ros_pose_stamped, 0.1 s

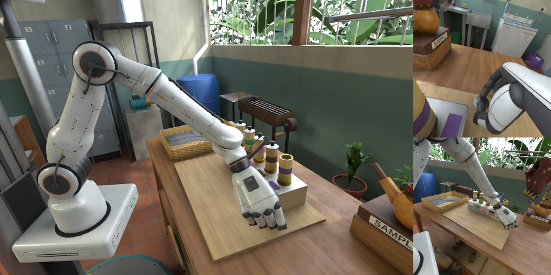R 692 -56 35, 36 6 -93, 16 -99 0, 1, tips 25 48 154, 26 80 157, 9 61 93, -14 58 83, -30 58 75. Base. Camera 518 -566 568, -3 91 -42, 100 0 -7
pose: {position: {x: 0.6915, y: -0.0562, z: 0.0350}, orientation: {x: -0.979, y: -0.079, z: -0.186, w: 0.014}}
gripper: {position: 0.0010}
thumb: {thumb_x: 0.0248, thumb_y: 0.0481, thumb_z: 0.1544}
index: {index_x: 0.0259, index_y: 0.0796, index_z: 0.1566}
middle: {middle_x: 0.0093, middle_y: 0.0612, middle_z: 0.0928}
ring: {ring_x: -0.0136, ring_y: 0.0579, ring_z: 0.0831}
little: {little_x: -0.0302, little_y: 0.0582, little_z: 0.0750}
base: {forward: 0.0000, left: 0.0000, turn_left: 0.000}

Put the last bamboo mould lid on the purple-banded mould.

pose: {position: {x: 0.6919, y: -0.0555, z: 0.0729}, orientation: {x: -0.980, y: -0.079, z: -0.185, w: 0.014}}
gripper: {position: 0.0000}
thumb: {thumb_x: 0.0256, thumb_y: 0.0539, thumb_z: 0.1522}
index: {index_x: 0.0269, index_y: 0.0740, index_z: 0.1541}
middle: {middle_x: 0.0093, middle_y: 0.0623, middle_z: 0.0902}
ring: {ring_x: -0.0146, ring_y: 0.0587, ring_z: 0.0803}
little: {little_x: -0.0303, little_y: 0.0590, little_z: 0.0729}
